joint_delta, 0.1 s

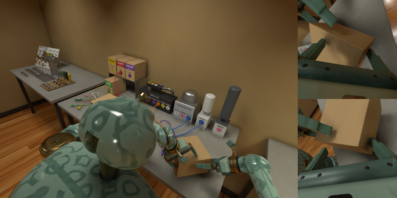R joints 63 44 -44 92 134 -91 -2, 545 -148 112, -4 80 -60, 87 -26 -41, 110. L joints 99 18 -92 113 80 -82 -8, 498 -62 115, 41 -39 -82, -61 56 -57, 110. Torso joints 221. Base. Camera 6 -177 732, 70 49 -51, 60 -80 4

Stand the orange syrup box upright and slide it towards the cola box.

R497490498496529489488498 L494500506501463509507499 B500500500
